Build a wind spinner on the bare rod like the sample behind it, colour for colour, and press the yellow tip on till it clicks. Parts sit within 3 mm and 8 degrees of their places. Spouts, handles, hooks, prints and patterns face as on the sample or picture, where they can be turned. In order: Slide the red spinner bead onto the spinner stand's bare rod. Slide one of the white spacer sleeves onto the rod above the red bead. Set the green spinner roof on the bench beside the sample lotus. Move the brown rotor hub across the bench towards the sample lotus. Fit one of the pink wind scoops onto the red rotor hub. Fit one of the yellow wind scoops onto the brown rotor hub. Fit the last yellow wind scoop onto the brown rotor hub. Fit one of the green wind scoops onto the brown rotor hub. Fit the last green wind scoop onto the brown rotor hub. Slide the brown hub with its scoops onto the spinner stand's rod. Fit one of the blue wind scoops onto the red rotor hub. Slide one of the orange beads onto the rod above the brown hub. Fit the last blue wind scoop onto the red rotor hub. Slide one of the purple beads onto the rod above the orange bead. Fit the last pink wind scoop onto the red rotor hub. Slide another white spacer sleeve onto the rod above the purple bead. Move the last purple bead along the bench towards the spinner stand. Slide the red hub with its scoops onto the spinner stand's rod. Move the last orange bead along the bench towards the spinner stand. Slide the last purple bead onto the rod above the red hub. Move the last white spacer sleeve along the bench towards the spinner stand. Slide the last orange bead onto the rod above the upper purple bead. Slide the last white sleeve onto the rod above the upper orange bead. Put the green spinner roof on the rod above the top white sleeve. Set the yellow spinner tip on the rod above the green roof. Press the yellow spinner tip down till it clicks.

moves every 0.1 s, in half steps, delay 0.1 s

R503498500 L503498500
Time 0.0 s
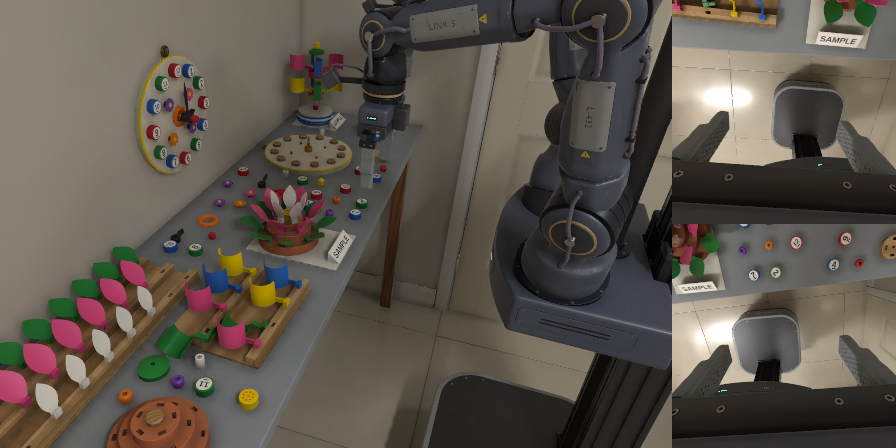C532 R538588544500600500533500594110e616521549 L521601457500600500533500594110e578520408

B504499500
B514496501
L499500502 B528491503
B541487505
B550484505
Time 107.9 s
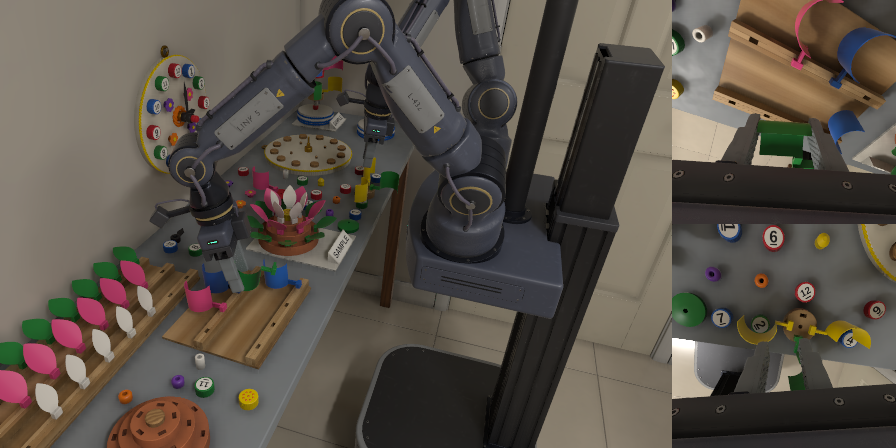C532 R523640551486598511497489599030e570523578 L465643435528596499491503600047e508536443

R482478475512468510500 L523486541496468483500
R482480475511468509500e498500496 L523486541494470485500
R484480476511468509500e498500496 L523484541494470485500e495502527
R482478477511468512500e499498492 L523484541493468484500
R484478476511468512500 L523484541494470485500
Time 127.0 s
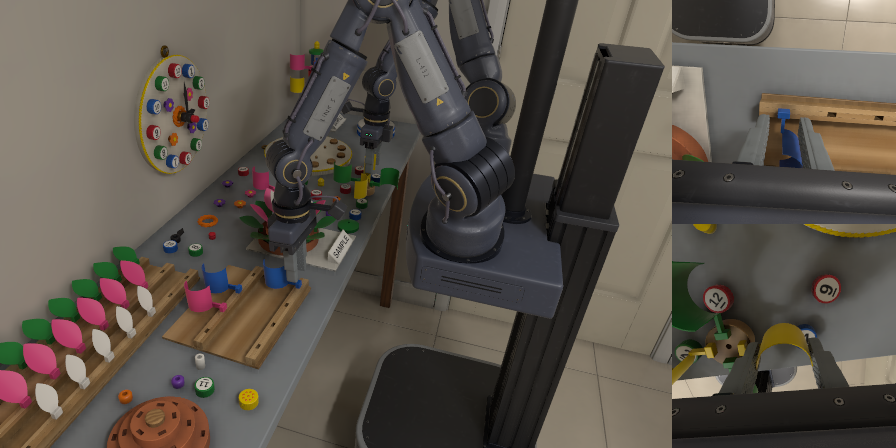C532 R530654577500600500535500593049e570530592 L486656454506600497466500406029e518530472

R509436533500514500500
R515436557500524500500
R519438574500530500500
R521438581500532500500
R521438581500532500500
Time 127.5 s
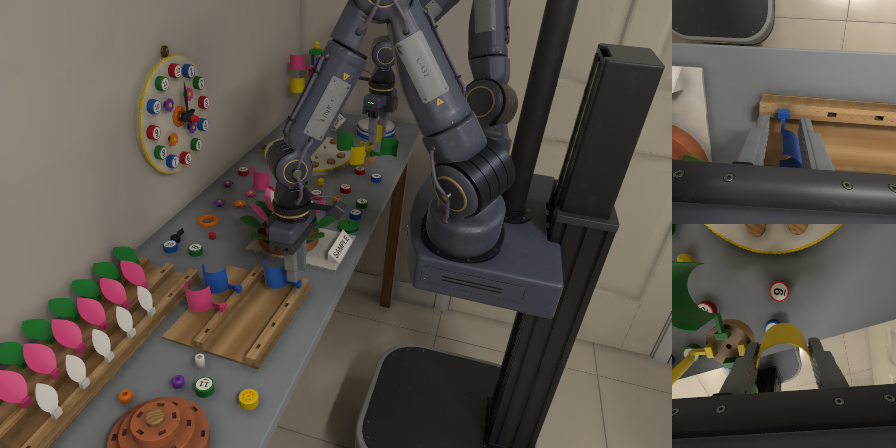C532 R533637593500600500555500583049e589523587 L487656454506600497466500406029e518530472

R520438582500532500500
R521438583500534500500
R520438582501534498500
R521440581501532498500
R520440579500532500500
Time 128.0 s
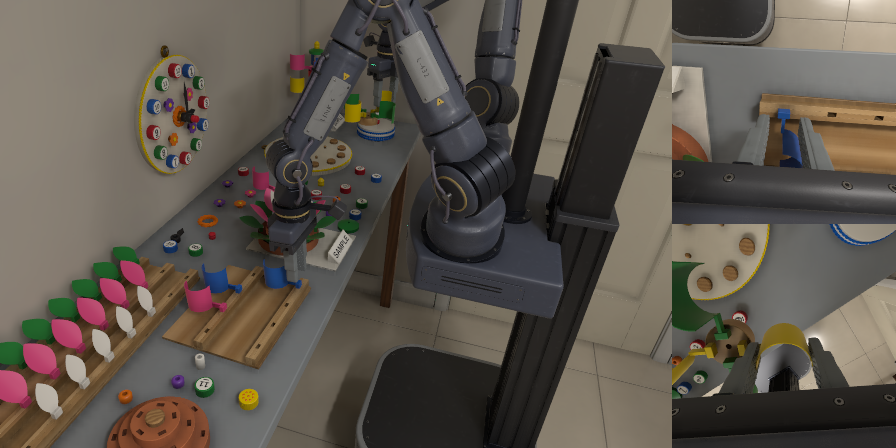C532 R539620616500600499579500562049e597521582 L487656454506600497466500406029e518530472

R520440579502532501500
R520438582503534500500
R521438581500534500500
R521440581500532500500
R521438581500532500500
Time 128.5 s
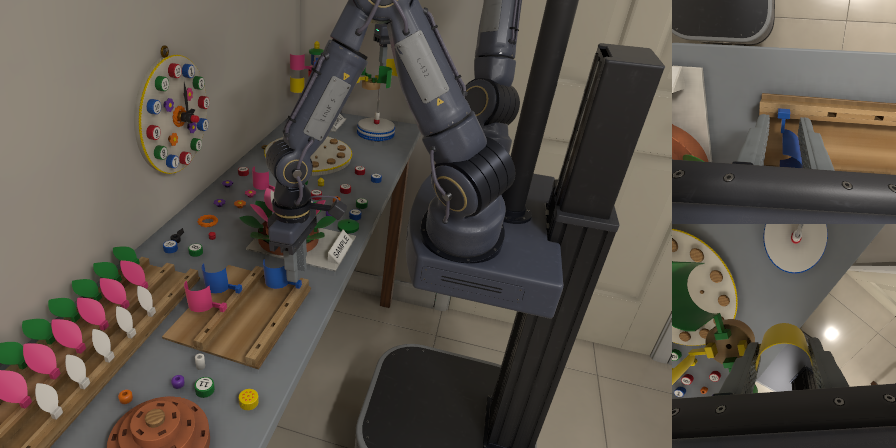C532 R544603639500600499594500534049e596522584 L487656454506600497466500406029e518530472

R521438581500532500500
R521438581501532498500
R518440578501532498500
R517446569502528501500e479524540
R515456557502524501500
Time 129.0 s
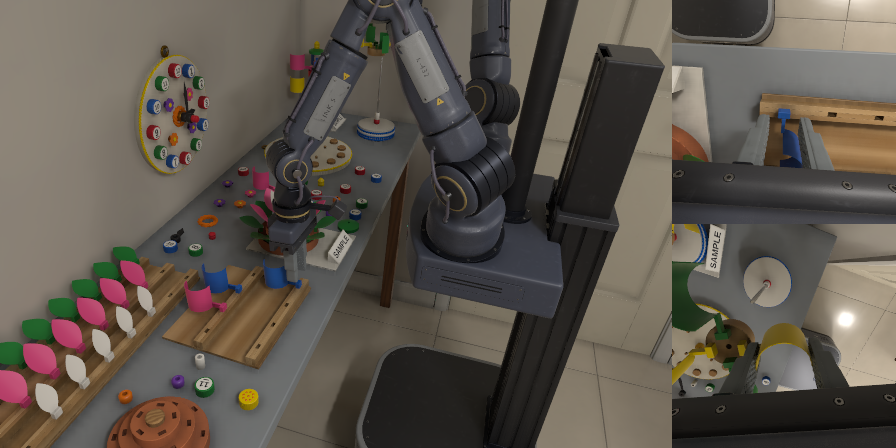C532 R549587660500600499600500505049e589527593 L487656454506600497466500406029e518530472

R513468540502518501500
R506480521500510500500
R504488508
hold
hold
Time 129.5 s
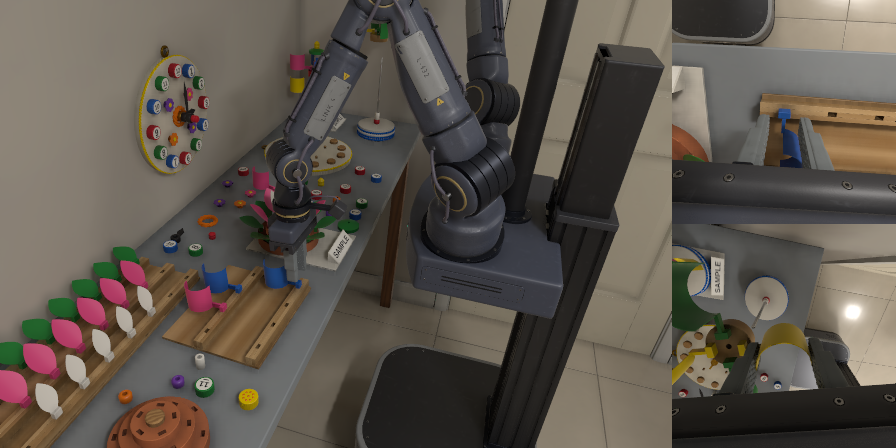C532 R551582667500600499600500496049e587530598 L487656454506600497466500406029e518530472

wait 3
R501496496
hold
hold
R501498496
hold
hold
R505506497
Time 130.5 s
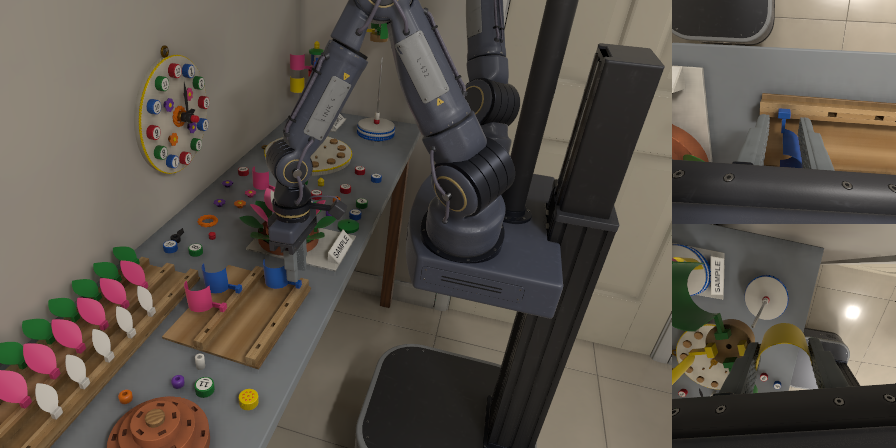C532 R550582666500600499600500496049e587530597 L487656454506600497466500406029e518530472

R510518495502502501500
R515532492
R519542490503500500500
R516538493
R510528495
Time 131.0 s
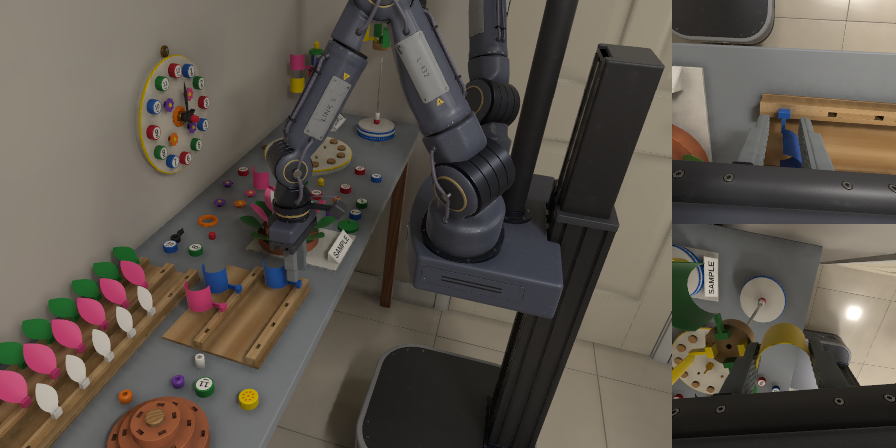C532 R554591665500600501600500496049e590528595 L487656454506600497466500406029e518530472

R505520497500502500500
R503516497
R503512497
R503510497
R503506497
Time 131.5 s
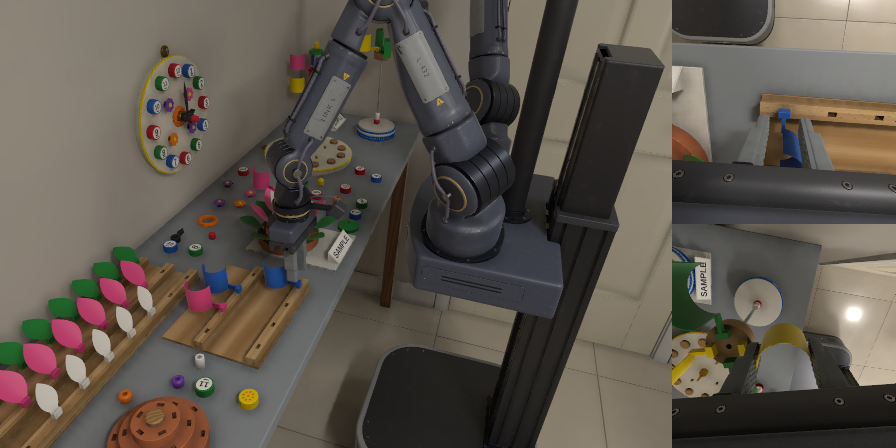C532 R554596665500600501600500495049e590528595 L487656454506600497466500406029e518530472

hold
hold
hold
R503506497
R503516497
R501528498
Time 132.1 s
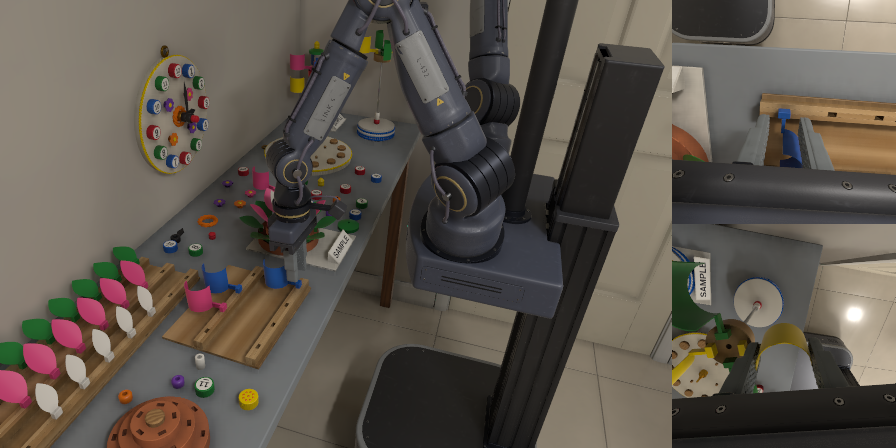C532 R554598665500600501600500495049e590528595 L487656454506600497466500406029e518530472

R501536498
R501548498
R503560497
R503566497
R503564497
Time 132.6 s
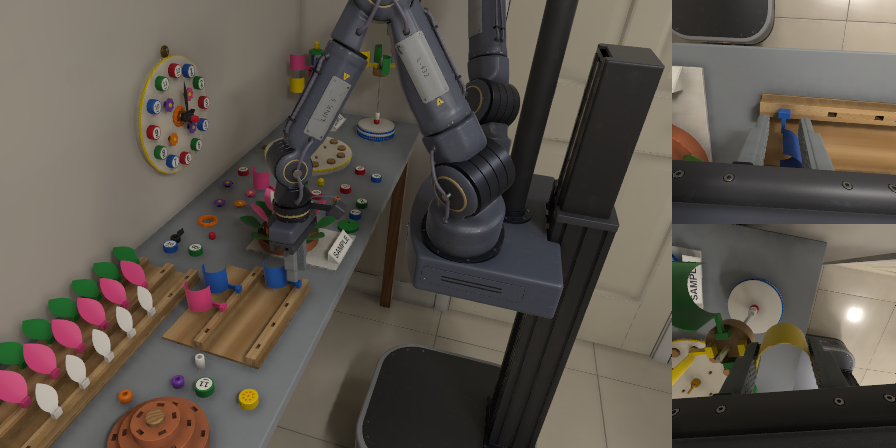C532 R554612665500600501600500495049e588530598 L487656454506600497466500406029e518530472

R503566497
R501566498
R501564498
R503560497
R503546497
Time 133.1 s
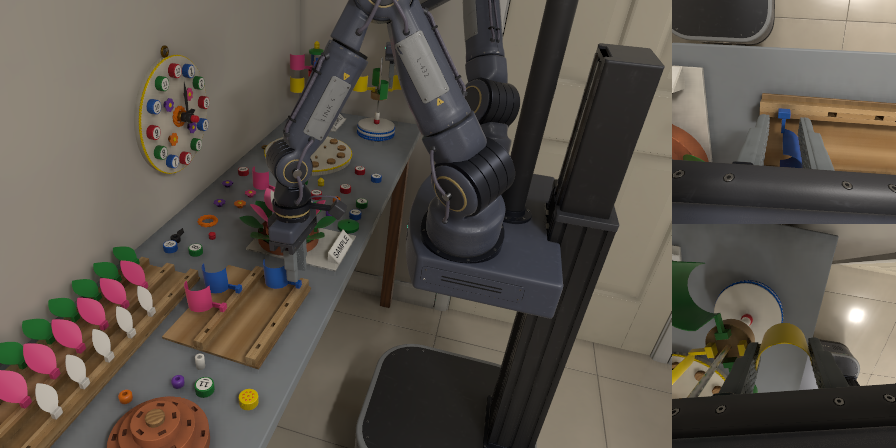C532 R554631665500600500600500495049e585535604 L487656454506600497466500406029e518530472

R503532497
R501522498
R501516498
hold
R503500497
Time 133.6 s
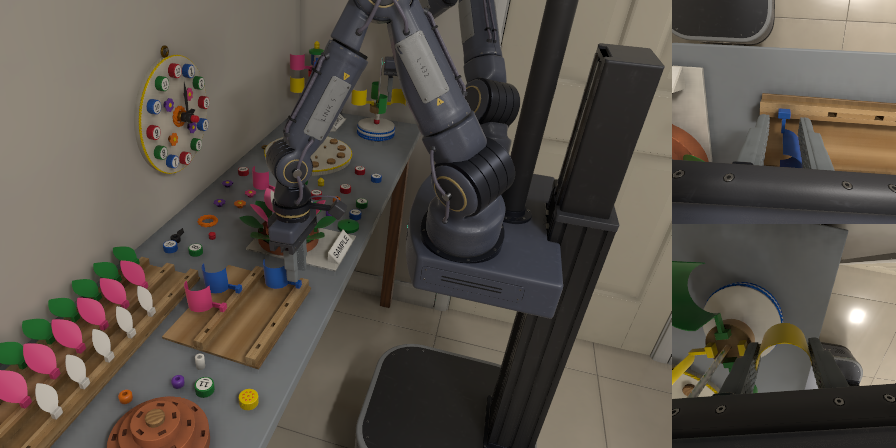C532 R554639665500600500600500495049e584537606 L487656454506600497466500406029e518530472

hold
hold
R501496498500500500510
R501496498500500500508
hold
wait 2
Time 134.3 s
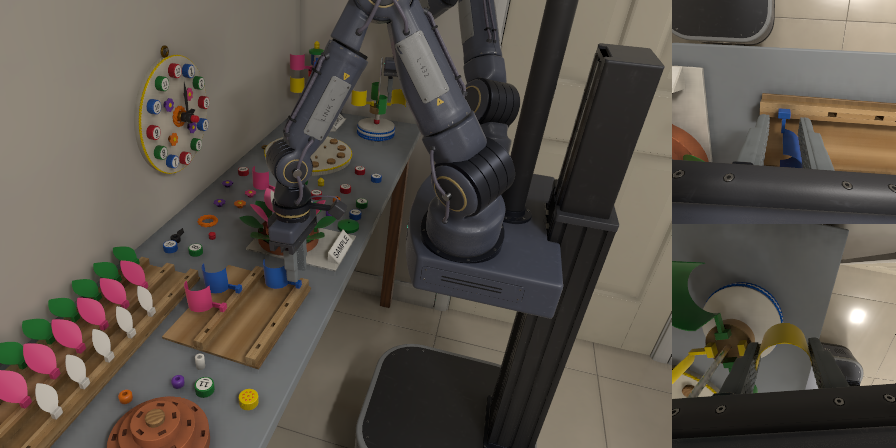C532 R554639665500600501600500495051e584537606 L487656454506600497466500406029e518530472

hold
hold
hold
L503508497500498500500
L504516498500496500500
L504522498500496500500
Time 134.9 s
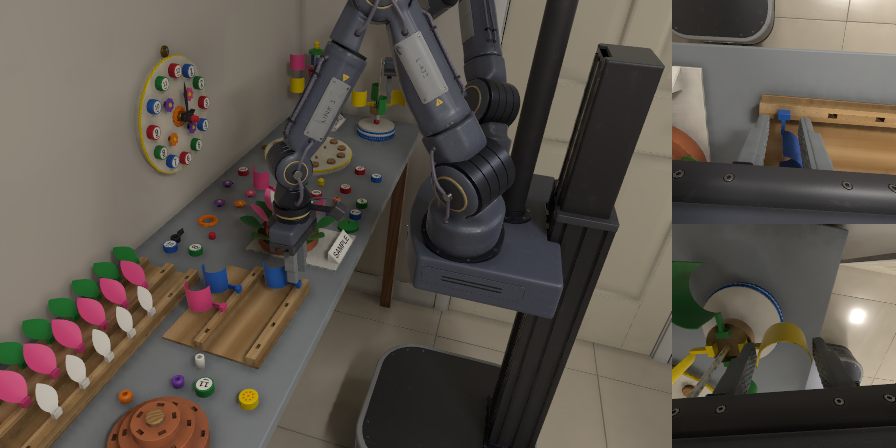C532 R554639665500600501600500495057e584537606 L487658454506600497467500406029e517531473

L503524497500496500500
L503522497
L501516498
L501508498
hold
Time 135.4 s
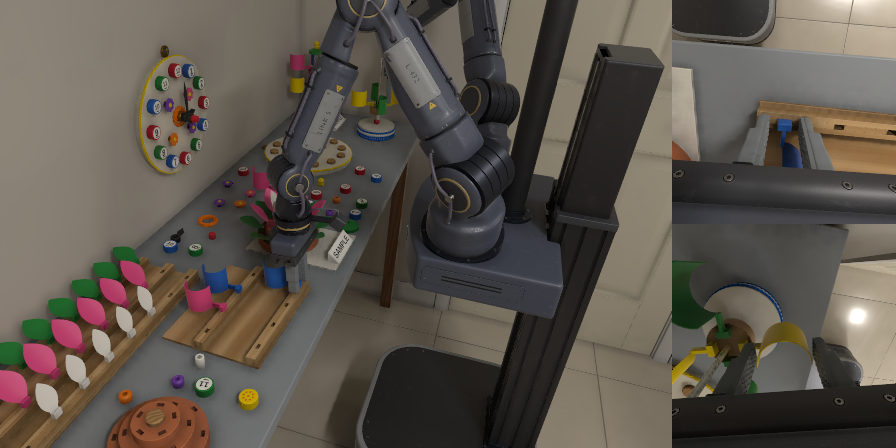C532 R554639665500600501600500495057e584537606 L487663454507600497469499405029e513534473

hold
L501498498500500500471
hold
L501500498
hold
hold
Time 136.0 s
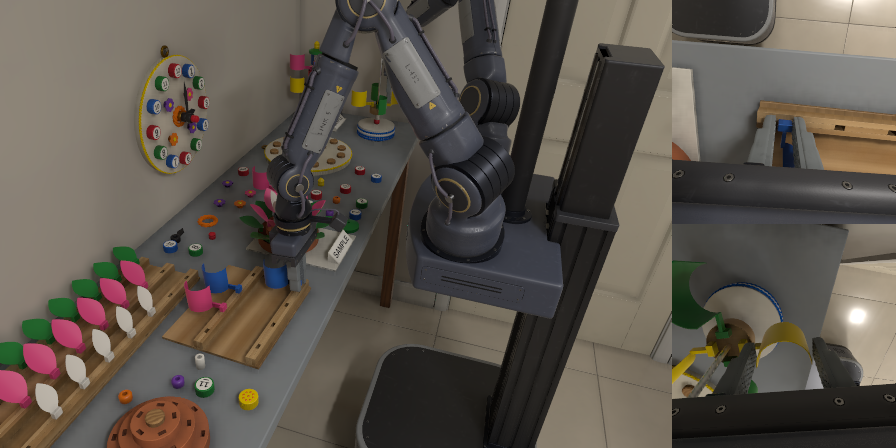C532 R554639665500600501600500495057e584537606 L487663454507600497469499405013e513534473

hold
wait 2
R503488497 L501488498
R503474497 L500476497
R504454498 L500462497
R508438496 L500448500
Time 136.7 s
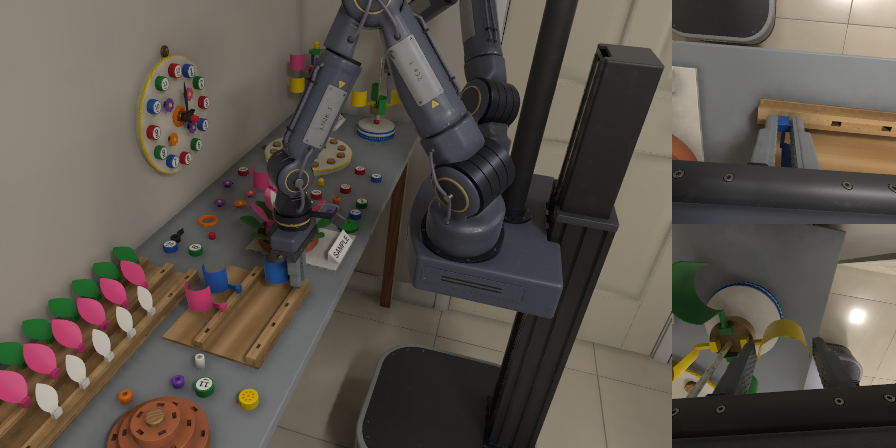C532 R555633665500600501600500495057e585535604 L487658454507600497469499405013e517531473

R526426493500498500500 L499428504500502500500
R541432485500494500500 L498412509500506500500
R535456456500484500500 L498402521500514500500
R518484426500472500500 L498406537501522498500
R508498416500466500500 L493428552501528498500
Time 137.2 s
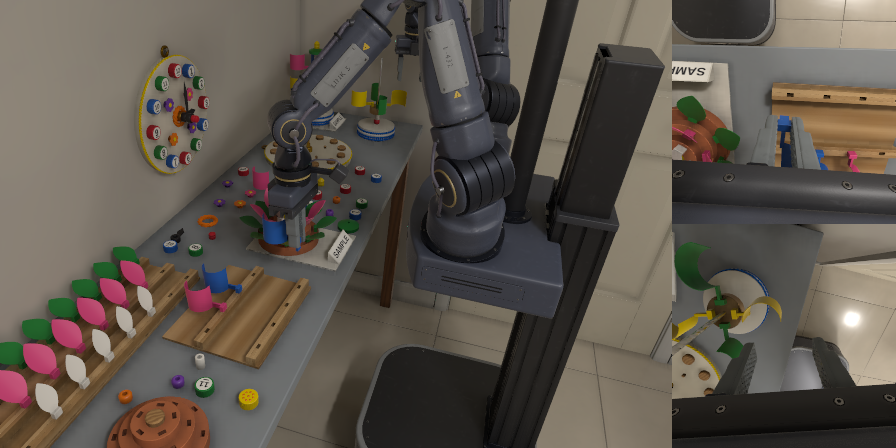C532 R562620656500600501600500507057e593526592 L486635460506600497459500409013e537521473

R507502414498466499500 L489454559501534498500
R508502413498466499500 L491476563503536500500
R508502416500468500500 L493490564502536501500
R509500427500472500500 L493496562502536501500
R507500438497476500500 L493500564503536500500
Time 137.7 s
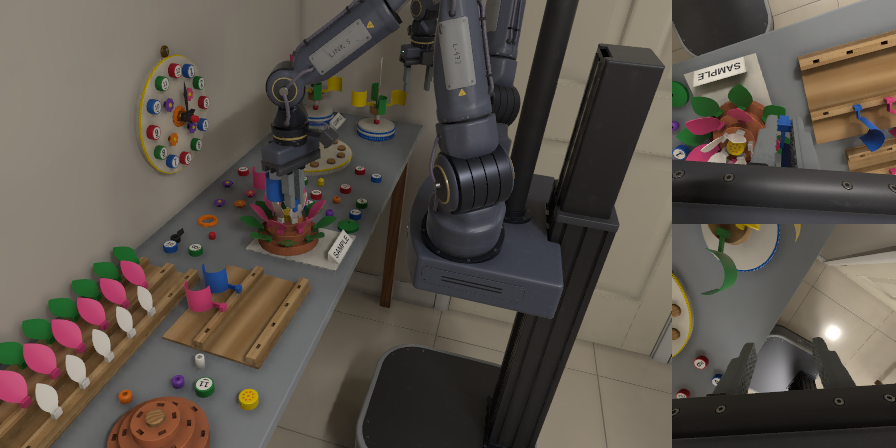C532 R563621633500600501593500537057e601520578 L484628477505600496431500428013e542521476

R505500457497484500500 L491500563503534500500
R503500474500490500500 L491500563504534501500
R503500487 L491498566504536501500
L493498564502536501500
R501498498 L493500562502536501500
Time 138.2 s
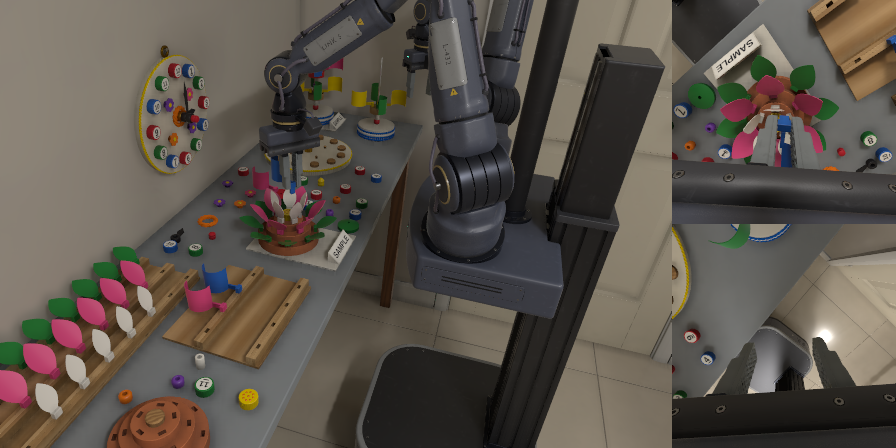C532 R564621627500600501589500546057e603519574 L481628496504600496411501455013e540523482

L491500563503536500500
L491498563503536500500
L493498562503534503500
L493498564503536503500
L491498566503536500500
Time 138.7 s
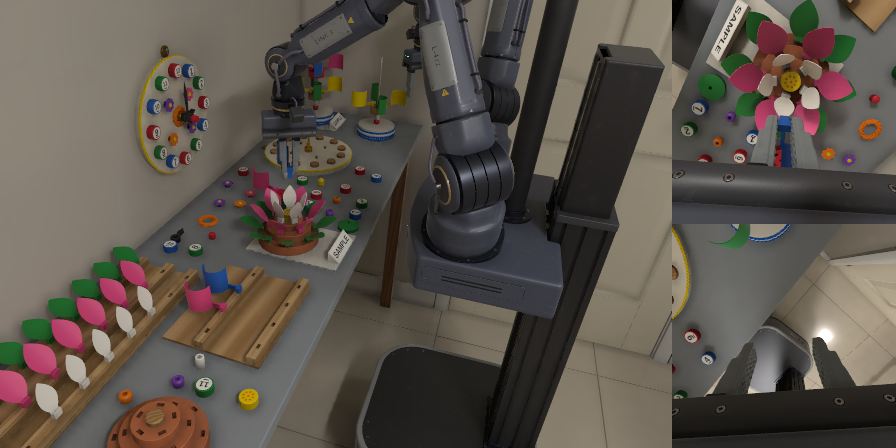C532 R564621627500600500589500545057e603519574 L478628514502600497401501488013e537526488

L490500562503534500500
L493500562503536500500
L493498562502536501500
L491498563502534501500
L491502563503536500500
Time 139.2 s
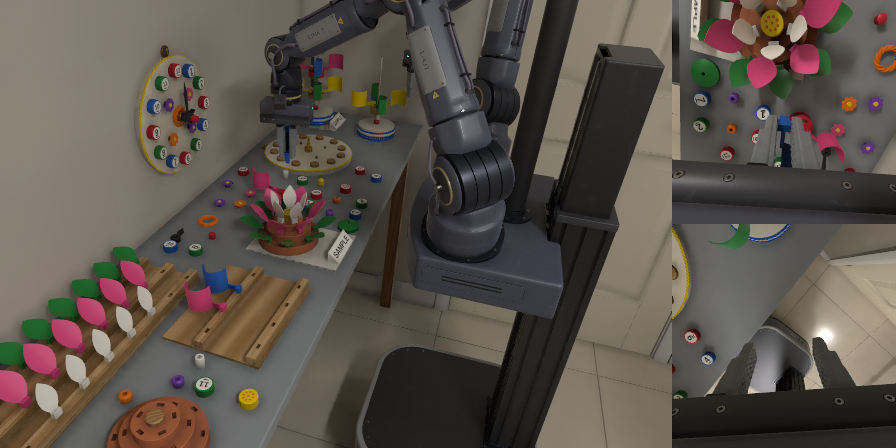C532 R564621627500600500589500545057e603519574 L476628532501600498402501522013e532532495

L491506563503536500500
L491522563504536501500
L493542562504534501500
L494568550502528501500
L495586537502522501500
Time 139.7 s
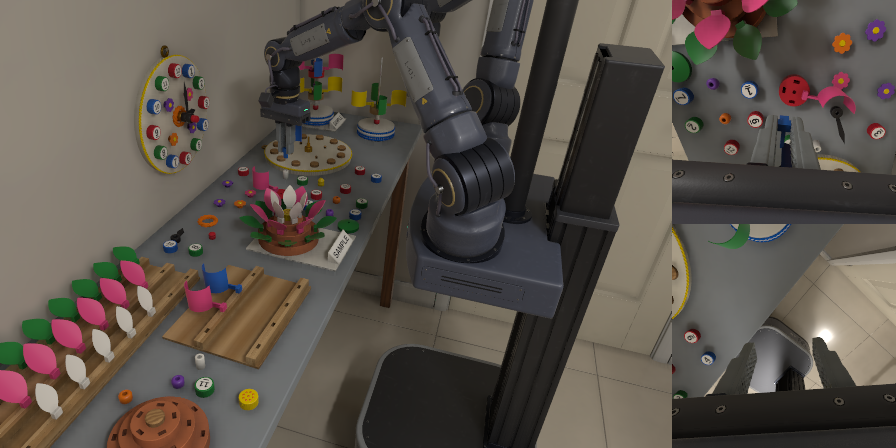C532 R564621627500600500589500545057e603519574 L473638549500600499415501552013e526542504

L498588521502512501500
L501578508502506501500
L502554501
L501532498
L503514497
